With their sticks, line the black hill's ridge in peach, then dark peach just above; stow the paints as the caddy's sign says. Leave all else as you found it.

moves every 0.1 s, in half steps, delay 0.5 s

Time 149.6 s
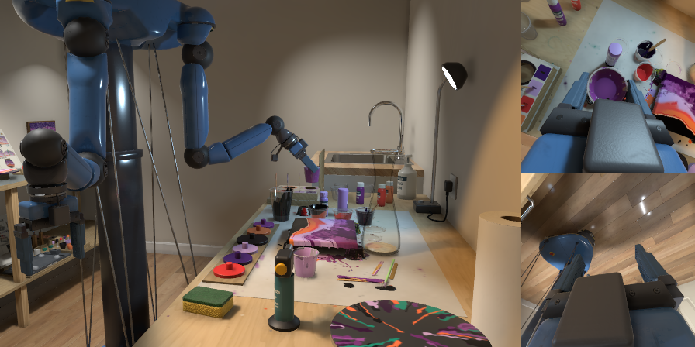C509 R396576447500600500441500419094e384539523 L554559656567574503505499400068e441542632

L504508612500488500500
L507518611500488500500
L509526610502488501500
L513536605502488501500
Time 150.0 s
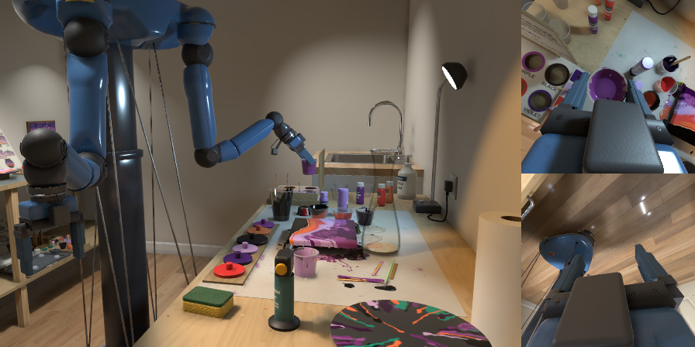C509 R396576447500600500441500419094e384539523 L554555681566574509515499401068e450542636

L517544602501488498500
L517550600501490498500
L517554595502490501500
L517562589502490501500
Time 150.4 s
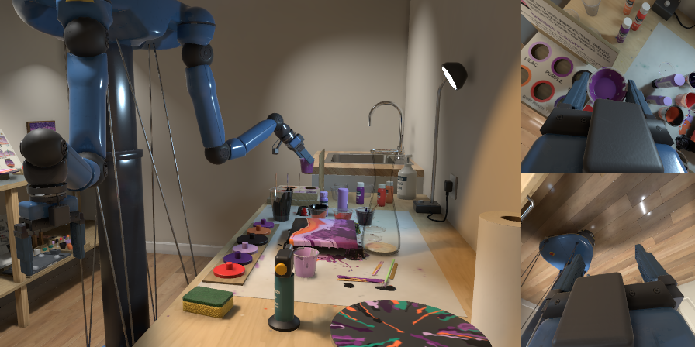C509 R396576447500600500441500419094e384539523 L555558706565575515524500403068e459540645

L518568581500492500500
L515562559500494500500
L509550535
L503530514502498501500
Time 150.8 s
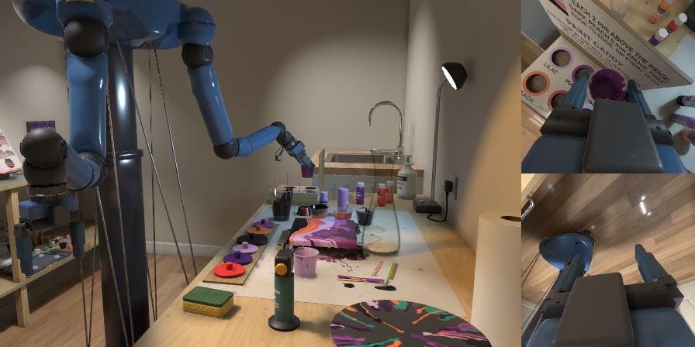C509 R396576447500600500441500419094e384539523 L558568728564574520531500405068e466537656

hold
hold
hold
hold
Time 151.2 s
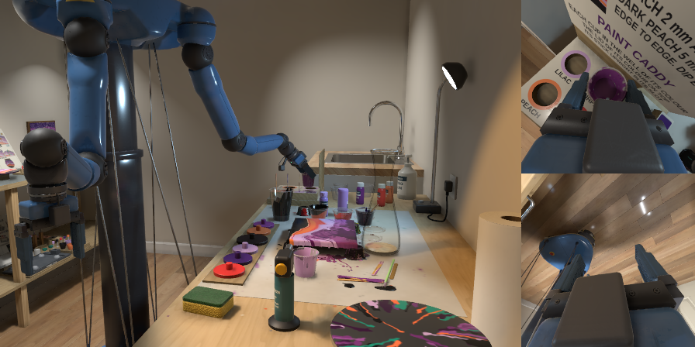C509 R396576447500600500441500419094e384539523 L561582744563574524536500407068e473530668

hold
L502502501
hold
hold
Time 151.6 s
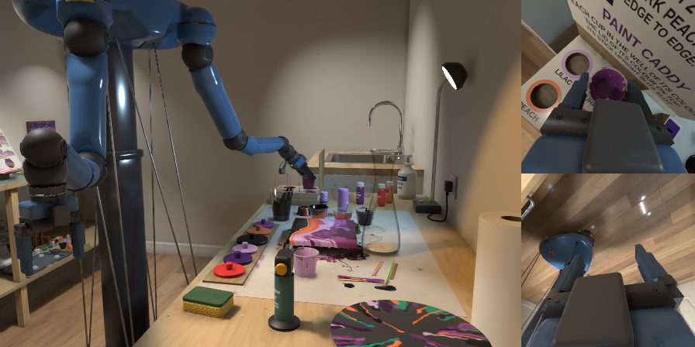C509 R396576447500600500441500419094e384539523 L561584745562574525536500407068e474529670

hold
L501508498
L502520501
L502524501
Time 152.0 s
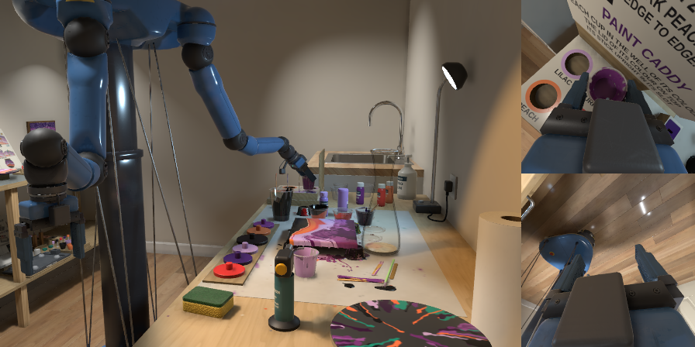C509 R396576447500600500441500419094e384539523 L562584745562574525536500407068e474529670

L500522500
L500522500
L500520500500500500512
L498512499
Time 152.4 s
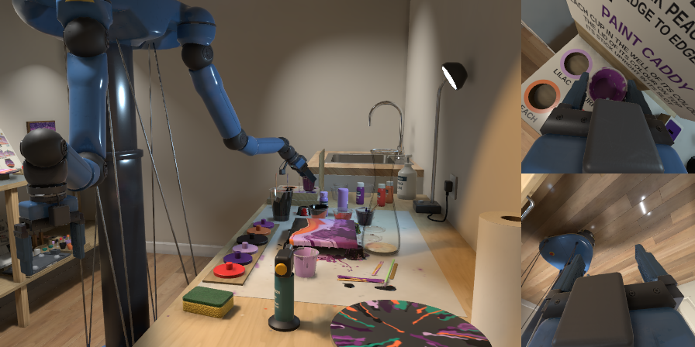C509 R396576447500600500441500419094e384539523 L562586745562574525536500407068e475529670

hold
hold
hold
L500500500
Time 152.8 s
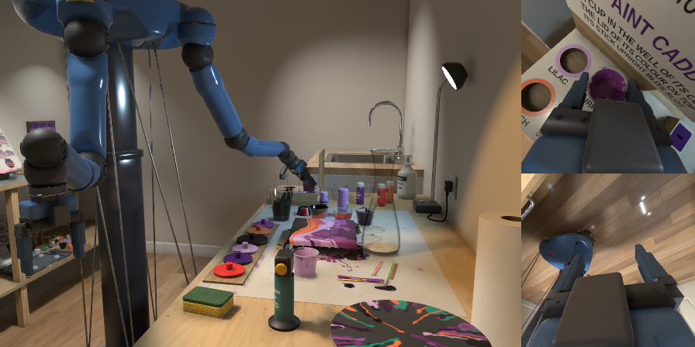C509 R396576447500600500441500419094e384539523 L562591745562574525536500407068e476528671

hold
hold
L487484495
L474468489500500500514
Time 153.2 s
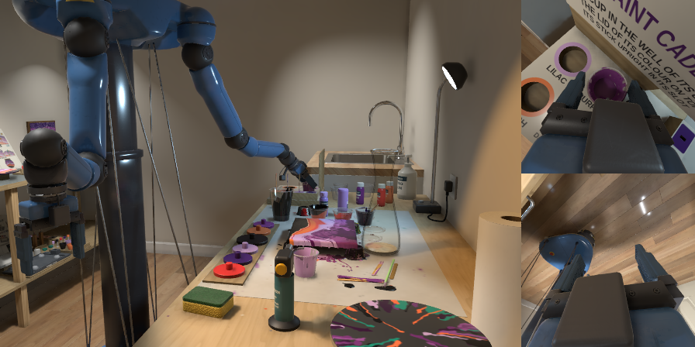C509 R396576447500600500441500419094e384539523 L562592745562574525536500407080e476528671

L466452475499498502500
L466440460499496504500
L469436440499492508500
L477436424498488512500
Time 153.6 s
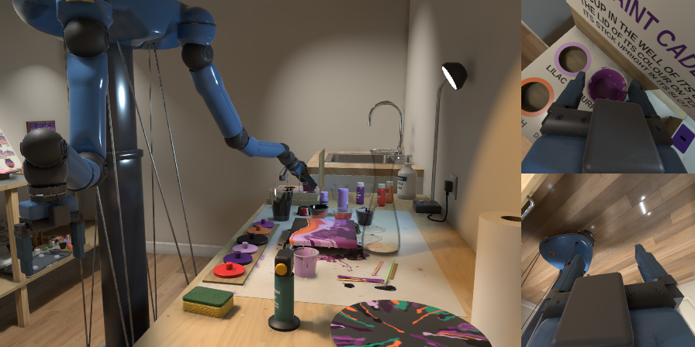C509 R396576447500600500441500419094e384539523 L562592745562574524536500407080e476528671

L482440413499486515500
L484446407500486513500
L484454403500482511500
L483462400503480510500
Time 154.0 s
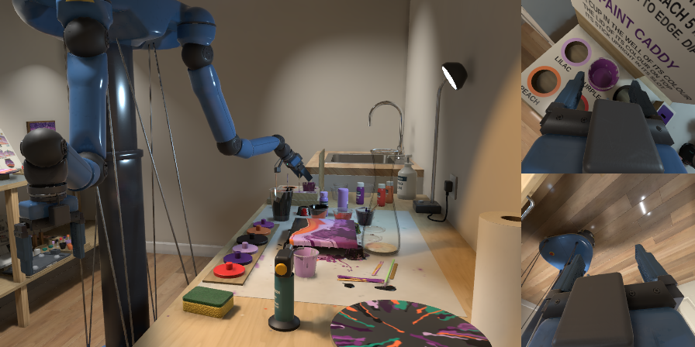C509 R396576447500600500441500419094e384539523 L554580738560576526539501408090e469534663

L479470399504480508500
L478478396504478506500
L476484396507478505500
L472490394508480503500
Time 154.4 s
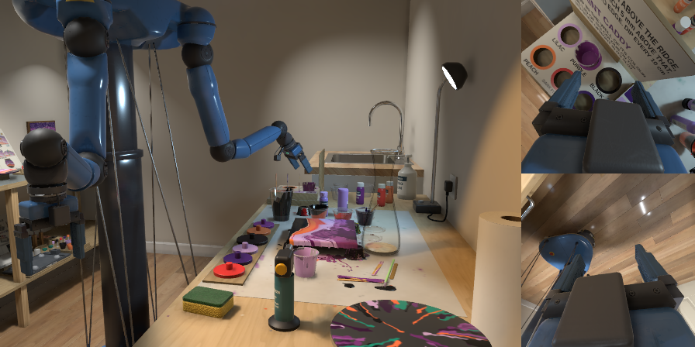C509 R396576447500600500441500419094e384539523 L550568719549581531548505412094e463539650

L468494395506482500500
L464500398505486498500
L459504400506490496500
L455508401505494493500
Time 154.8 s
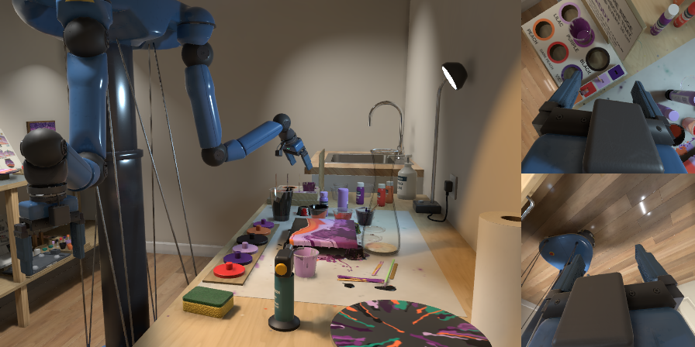C509 R396576447500600500441500419094e384539523 L545561696539582542561511422094e457541640

L450512403503498491500
L444518408503504491500
L441522411502510488500
L437526416502514484500
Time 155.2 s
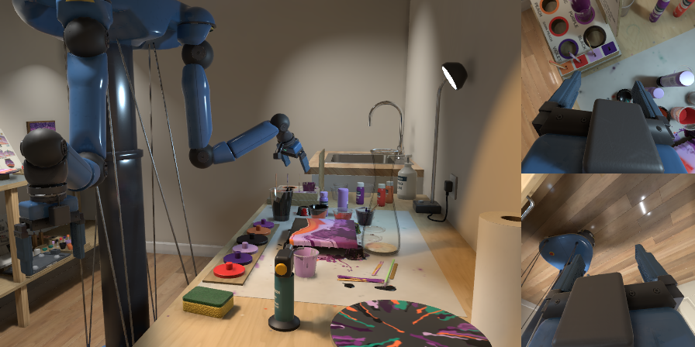C509 R396576447500600500441500419094e384539523 L538560674534579551571514431094e446542633

L437530422502516484500
L440530430501518485500
L450534439501520485500
L459536449500520487500
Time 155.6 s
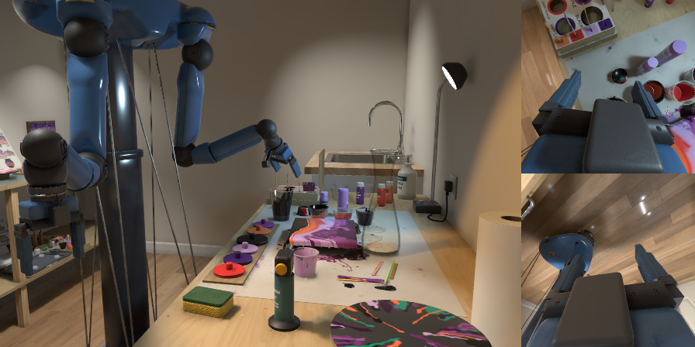C509 R396576447500600500441500419094e384539523 L526563653539575553572511431094e430541635

L475536468499514491500
L493532485498510493500
L500520494
hold
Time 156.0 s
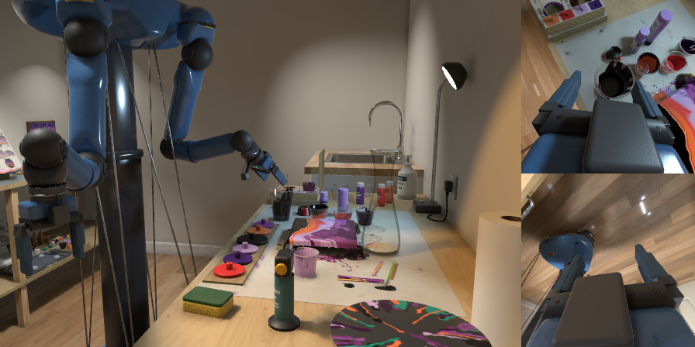C509 R396576447500600500441500419094e384539523 L513568637554568549564504423094e416536650

hold
hold
L508508507
L519518513
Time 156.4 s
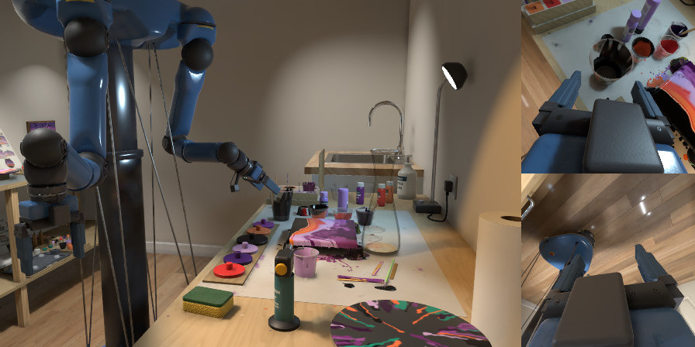C509 R396576447500600500441500419094e384539523 L509575631563564544557500418094e415533662

L526524518
L527526518
L529528521
L529528521500500500497
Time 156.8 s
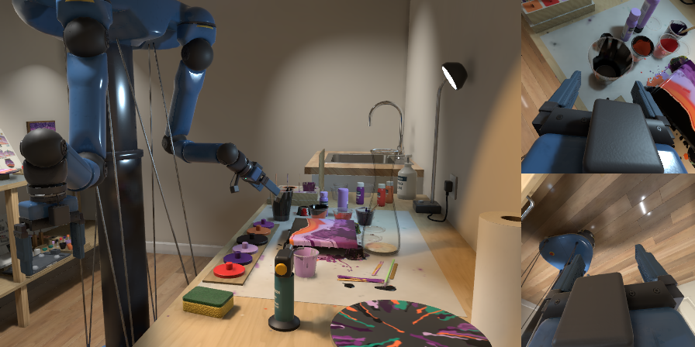C509 R396576447500600500441500419094e384539523 L509576631563564543557500418094e415532662

L527526518
L524524515
L514514509
hold
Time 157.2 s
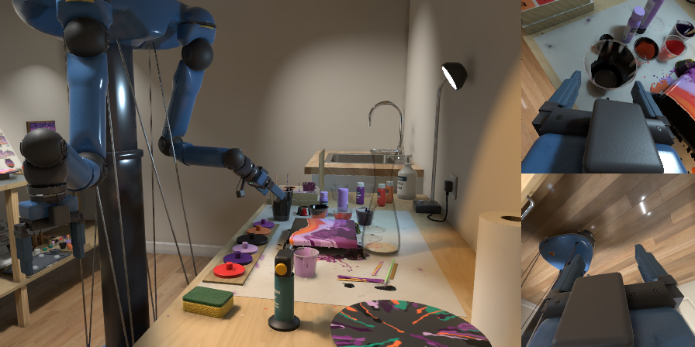C509 R396576447500600500441500419094e384539523 L515581635563564543557500418094e413533656

L499498502500500500497
L500498500
L500500500500500500497
hold
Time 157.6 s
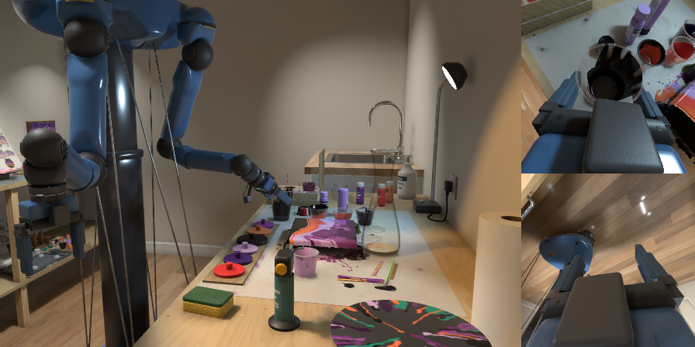C509 R396576447500600500441500419094e384539523 L520587639563564543557500418091e413535649

L500500500500500500497
hold
hold
hold
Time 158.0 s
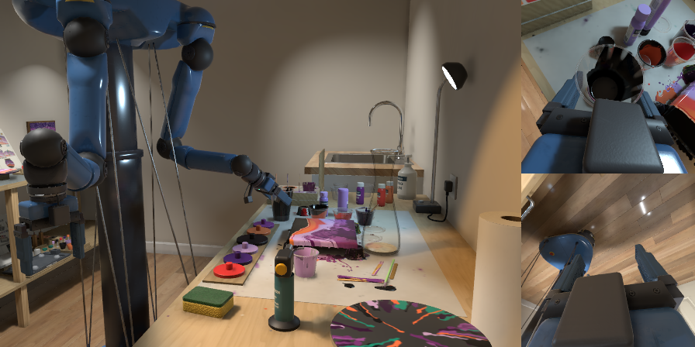C509 R396576447500600500441500419094e384539523 L520587639563564543557500418085e413535649

hold
L500476500
L505452504500498500500
L523434519500490500500
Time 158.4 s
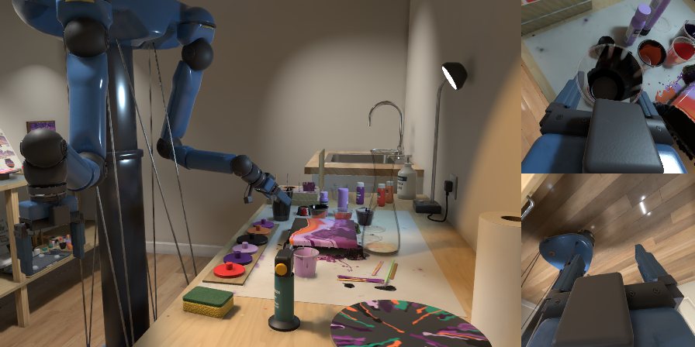C509 R396576447500600500441500419094e384539523 L520587639563564543557500418083e413535649

L543426535500482500500
L555426547500478500500
L561432556500478500500
L560436564500482500500
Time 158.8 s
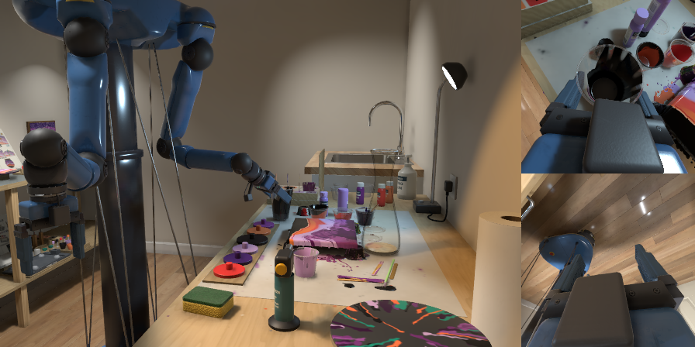C509 R396576447500600500441500419094e384539523 L521584639563564543557500418083e412535649

L555440571502486501500
L547444581
L539448586501500498500
L531454590501508498500
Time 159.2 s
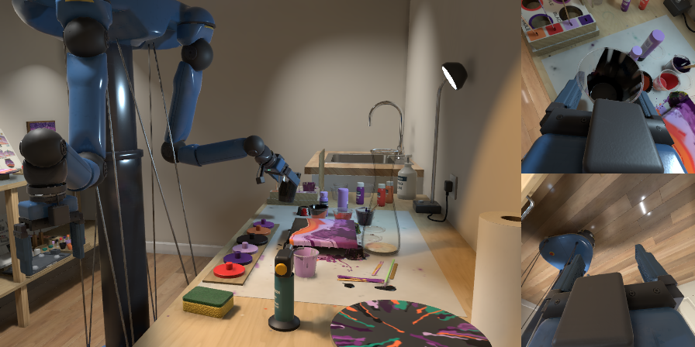C509 R396576447500600500441500419094e384539523 L530568648557565551567500426083e419538641

L526460594501516498500
L518468598500522500500
L512474598500526500500
L508482596500530500500
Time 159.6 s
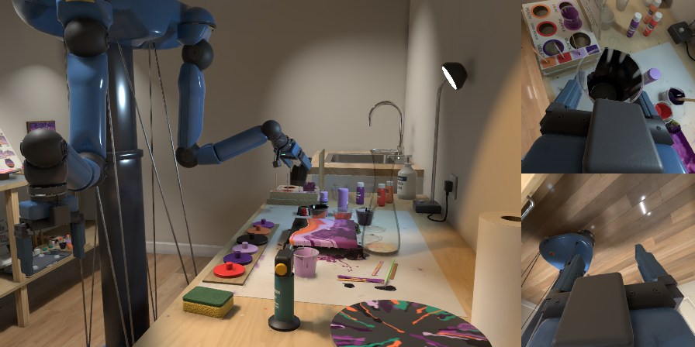C509 R396576447500600500441500419094e384539523 L542556664552565556573500431083e433542634

L505492593502534501500
L504500584503536499500
L503508575501536498500
L505518563500536500500
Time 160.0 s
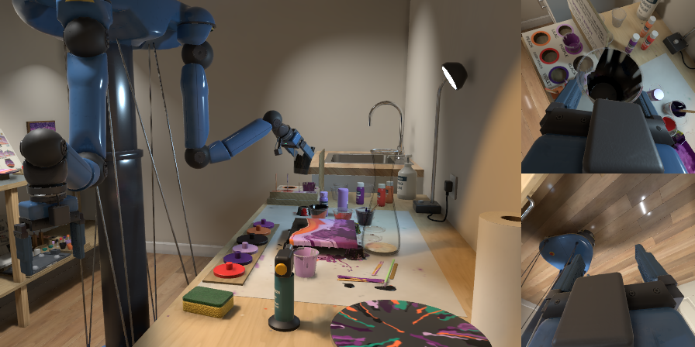C509 R396576447500600500441500419094e384539523 L547548685559565548563500422083e442542632

L506528553500536500500
L508536543500536500500
L509544535502538501500
L512552526502538501500
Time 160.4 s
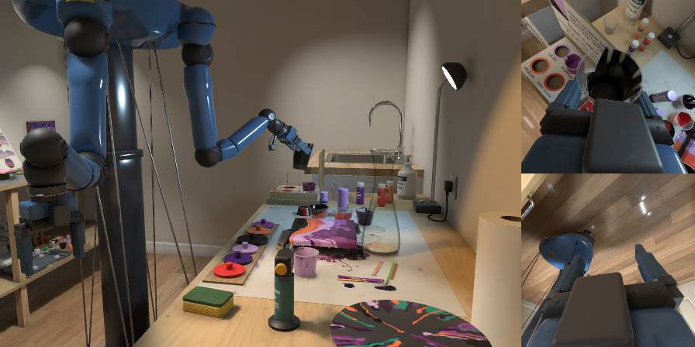C509 R396576447500600500441500419094e384539523 L548547705570564531541500409083e451542638

L516558521500536500500
L517568517500534500500
L515574512502534501500
L511570506502526501500
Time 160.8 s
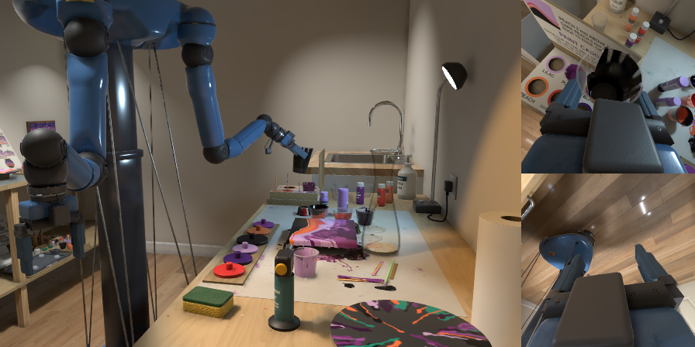C509 R396576447500600500441500419094e384539523 L549554716576564510514499401083e457540649

L508556503500514500500
L502532501500506500500
hold
hold
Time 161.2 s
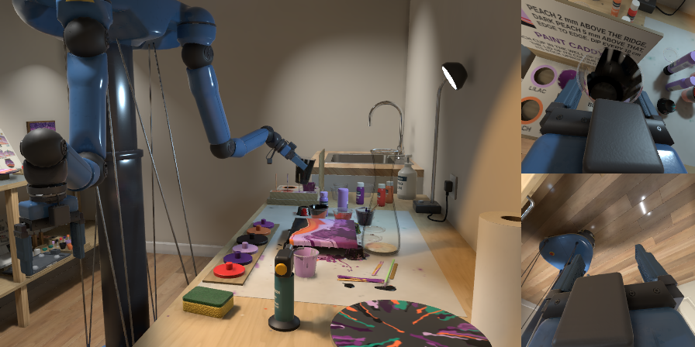C509 R396576447500600500441500419094e384539523 L553570721575564487483500401083e464535662

hold
hold
hold
L500500500499500497500
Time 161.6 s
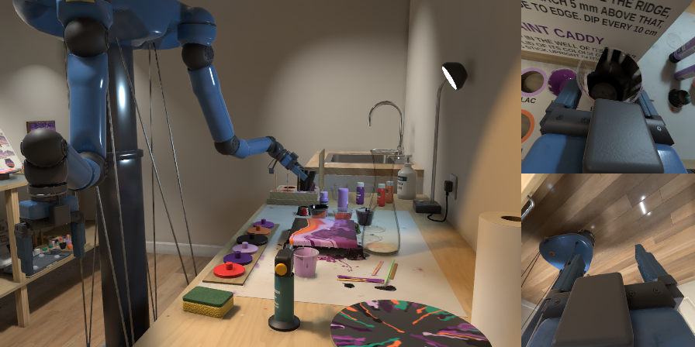C509 R396576447500600500441500419094e384539523 L554578721575564482476500403083e466533666

L502500501498500493500
L503500499497500490500
L501500498498500489500
L500500500498500489500
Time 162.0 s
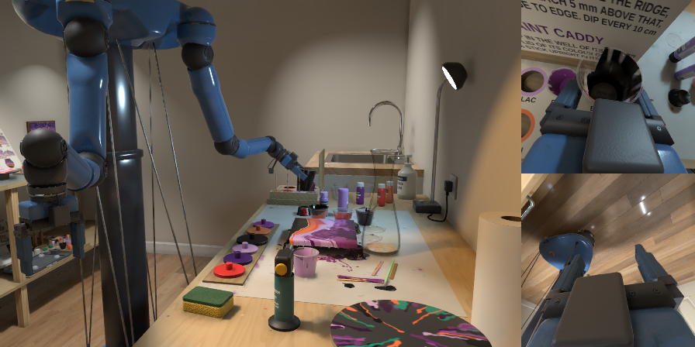C509 R396576447500600500441500419094e384539523 L554578721574564482476500403083e466533666

L500500500498500489500
L502502501498500489500
L503504499497500490500
L500512500496500492500
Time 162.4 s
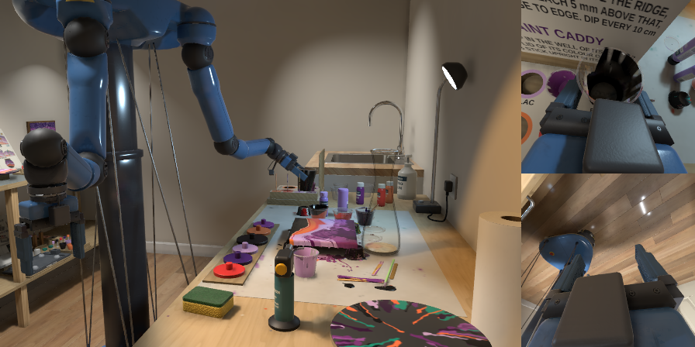C509 R396576447500600500441500419094e384539523 L555578721578560481476500403083e466533666

L500520500498500493500
L500526500
L500526500500500500511
L498518499
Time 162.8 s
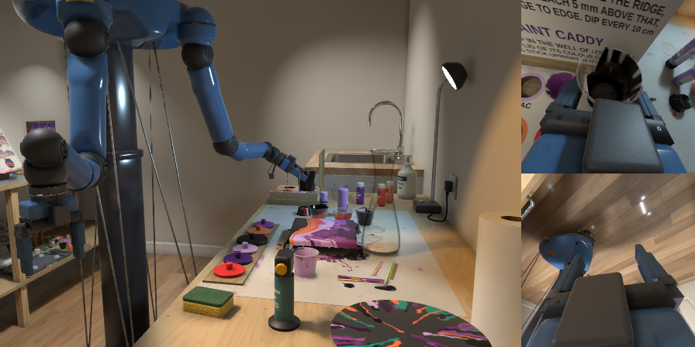C509 R396576447500600500441500419094e384539523 L555579721583552480476500403083e465534666

hold
hold
hold
hold
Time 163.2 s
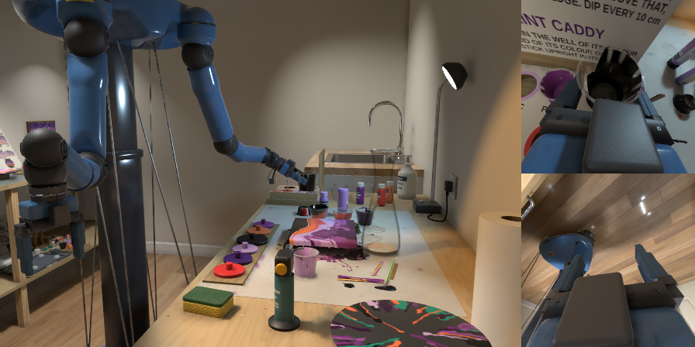C509 R396576447500600500441500419094e384539523 L555584721585549479476500403083e465533668

L479486505
L457474512
L444466514
L440462512500500500460
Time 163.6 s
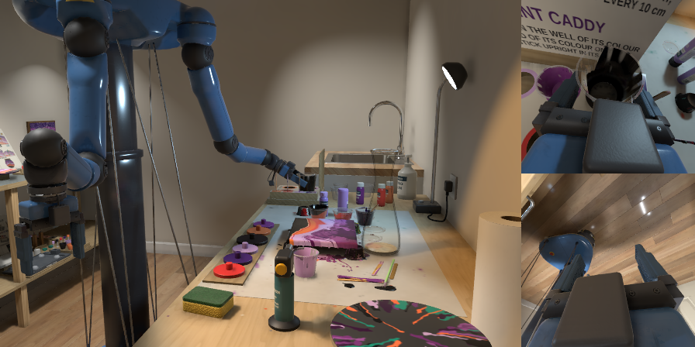C509 R396576447500600500441500419094e384539523 L555585721584549479476500403094e465533668

L457458508501500504460
L483454500501502509460
L516448478504506518500
L542444455507508528460
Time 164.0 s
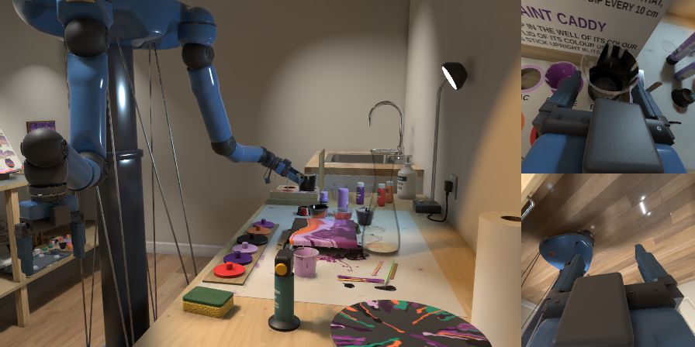C509 R396576447500600500441500419094e384539523 L547580723584550479476500403094e461535666

L544454431508510531469
L535468408507512528500
L521484395506514525500
L511496391506516524500
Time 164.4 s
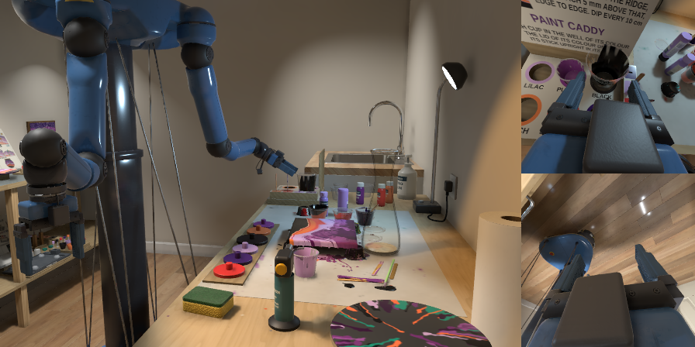C509 R396576447500600500441500419094e384539523 L542572723582554479475500403073e459536664

L508506390506516524500
L508510390507516522500
L511514391508516520500
L518516392508516520500
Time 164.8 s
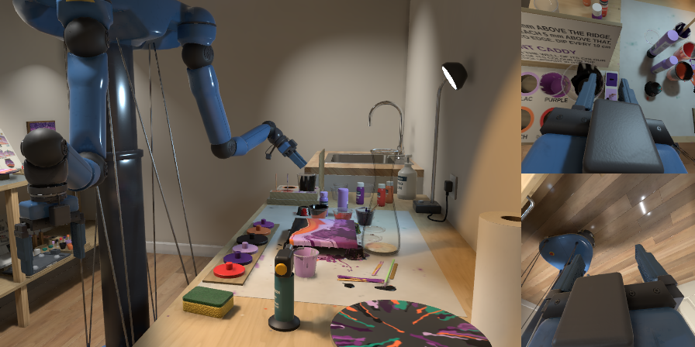C509 R396576447500600500441500419094e384539523 L550563707566572477468499405036e463536659

L522516393508516520500
L525518396510516520500
L528518398510516519500
L530518398510516519500
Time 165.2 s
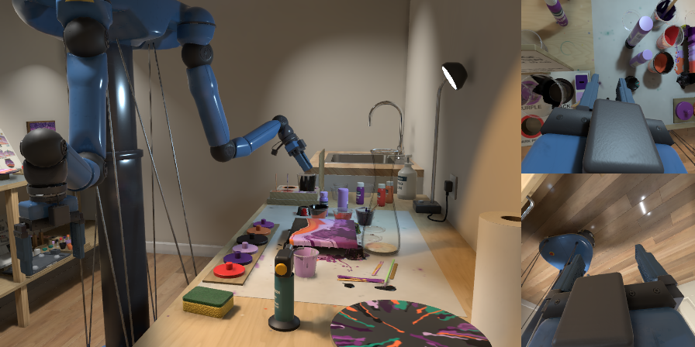C509 R396576447500600500441500419094e384539523 L552564682549583475458498409034e464539650

L532518399512516519500
L533516401512518519500
L535516402514518520500
L535516402515516518500
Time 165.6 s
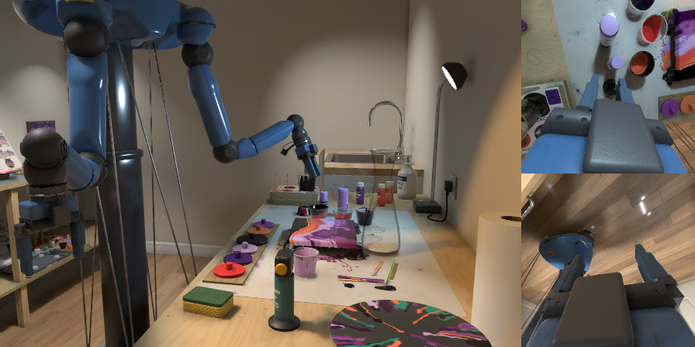C509 R396576447500600500441500419094e384539523 L557568659533592477448497415034e467539644

L535516402515516518500
L537516403515516518500
L538514405517516517500
L537514409516514514500
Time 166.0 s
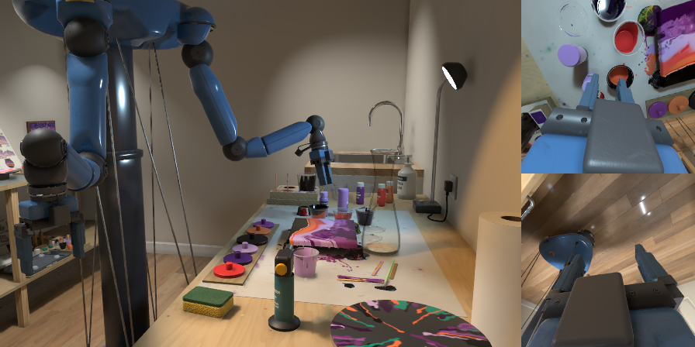C509 R396576447500600500441500419094e384539523 L566573634514598484436496423034e480535636

L528510427513512511500
L519506452510508508500
L509502476505504504500
hold
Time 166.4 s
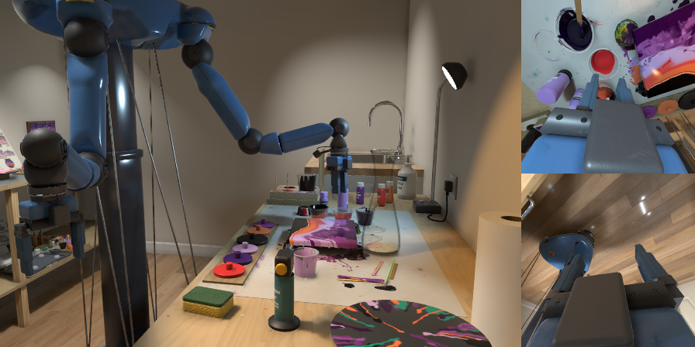C509 R396576447500600500441500419094e384539523 L574577613498600496428496431034e496526626

L499500502
hold
hold
B500501500
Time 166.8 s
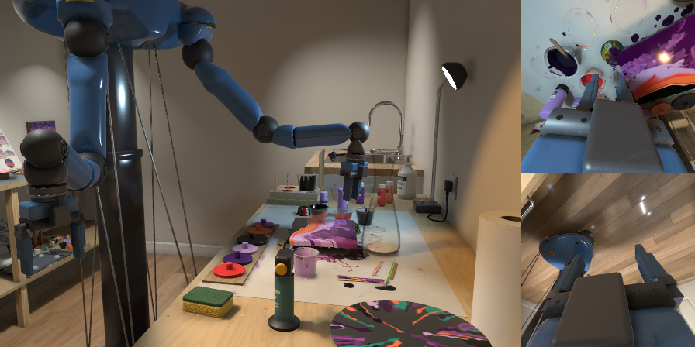C509 R396576447500600500441500419094e384539523 L579578601492600504424496435034e505518619

B504509499
B511522496
B518536494
B521544493
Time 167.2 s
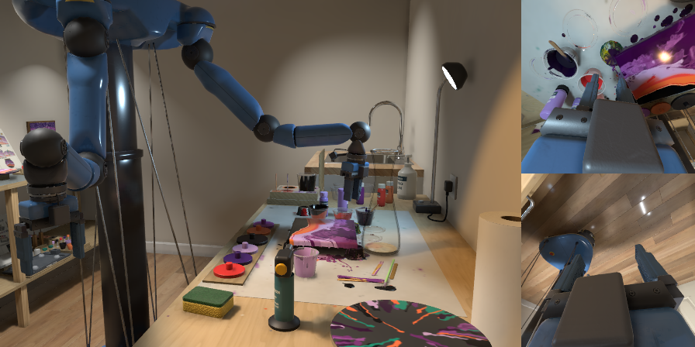C509 R396576447500600500441500419094e384539523 L579578601492600504424496435034e506517618

B522545494
B519538494
B513525496
B505509498
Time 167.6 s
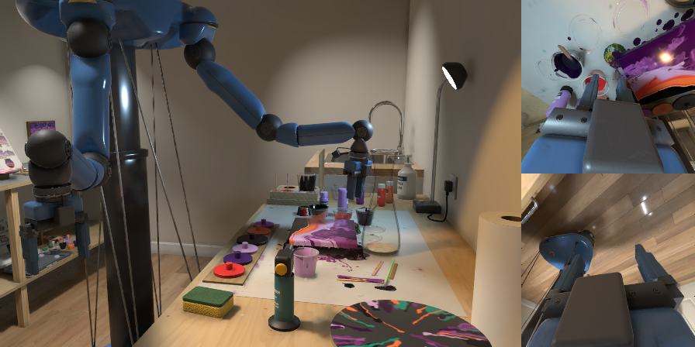C509 R401577451501600500440501420094e392539528 L585577603493600504423497436034e514517621

hold
hold
hold
hold
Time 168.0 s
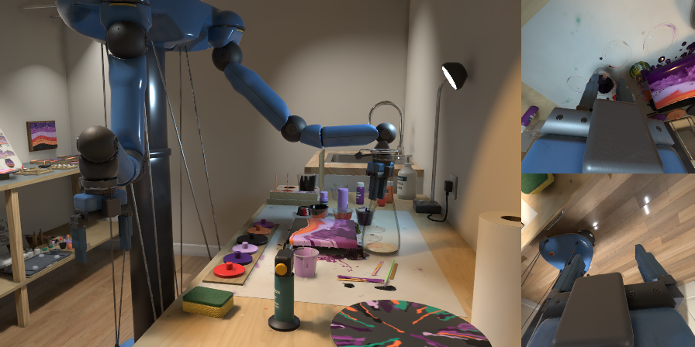C509 R418575461499600500439499421094e405539535 L605580610491600503422495437034e529517627

hold
hold
hold
hold
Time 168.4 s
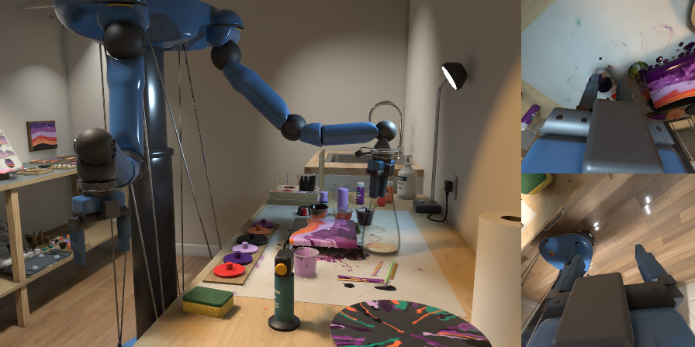C509 R415577459501600500439501421094e407539536 L602577608493600504422497437034e531517628

hold
L499508504497504503488
L502522507492506505500
L501534509492506505500
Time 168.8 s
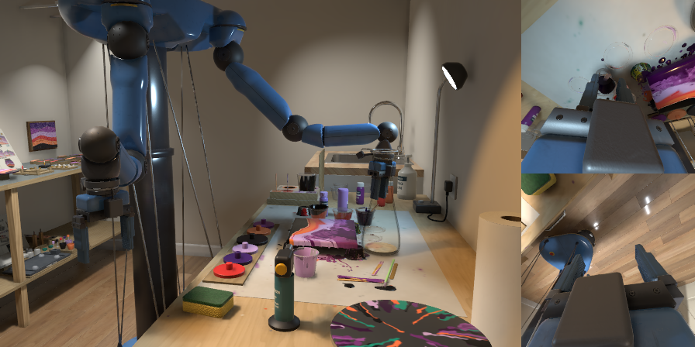C509 R418576460500600500439500421094e407539536 L604579609492600504422496437034e531517628

L496540505494504504500
L494540500
L494534498
L496520499
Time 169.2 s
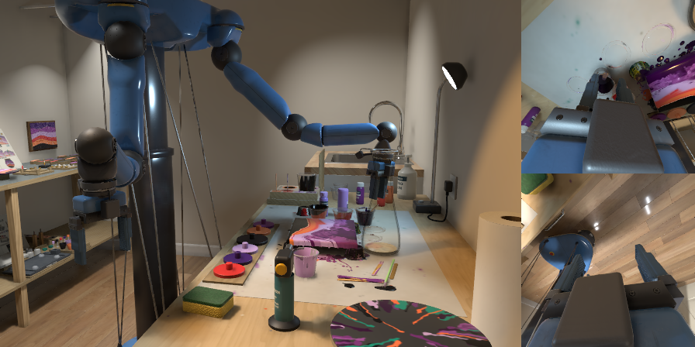C509 R416576460500600500439500421094e407539536 L603580609491600502421494439034e532517628

hold
hold
L499500502500500500478
hold
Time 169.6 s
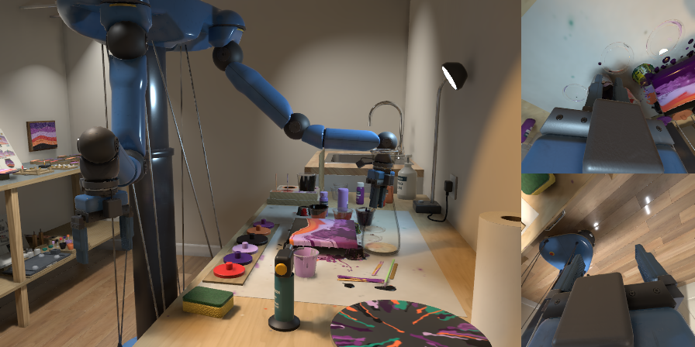C509 R417576460500600500439500421094e407539536 L603589610488599499420490441022e533515629

hold
hold
hold
hold
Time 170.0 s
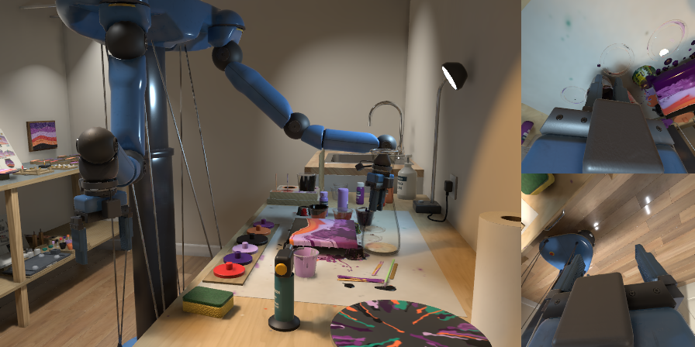C509 R417576460500600500439500421094e407539536 L602590610488599499420490441022e533515629

hold
hold
hold
L508476496
